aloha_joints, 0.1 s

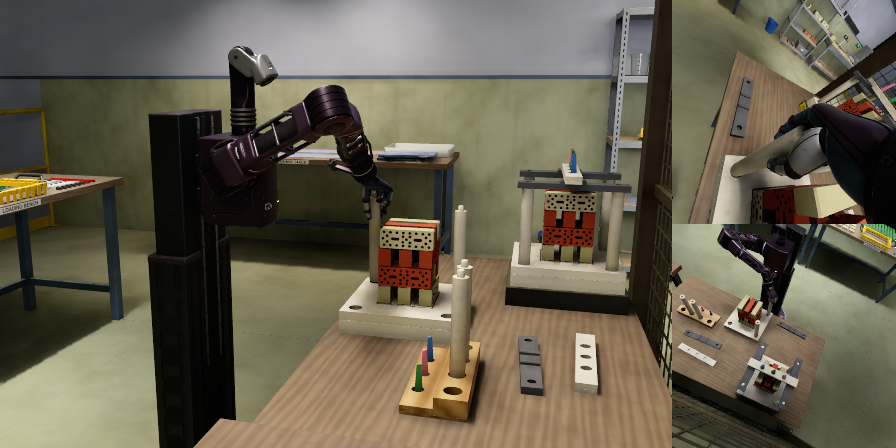R joints 121 15 -112 125 73 -40 62, 364 112 237, 0 0 -100, 50 87 0, 23, tips 13 20 105, 20 55 106, 6 56 105, -8 36 47, -19 35 43. Torso joints 644. Base. Camera 750 -1594 586, -27 94 -21, 96 28 0
[2.105, 0.264, -1.947, 2.176, 1.269, -0.696, 1.090, 0.28, 0.013, 0.020, 0.105, 0.020, 0.055, 0.106, 0.006, 0.056, 0.105, -0.008, 0.036, 0.047, -0.019, 0.035, 0.043, 0.644, 0.000, 0.000, 0.000]

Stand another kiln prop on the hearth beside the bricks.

[2.096, 0.263, -1.950, 2.178, 1.252, -0.698, 1.099, 0.10, 0.015, 0.039, 0.099, 0.018, 0.045, 0.102, 0.005, 0.047, 0.101, -0.008, 0.036, 0.046, -0.018, 0.035, 0.043, 0.644, 0.000, 0.000, 0.000]
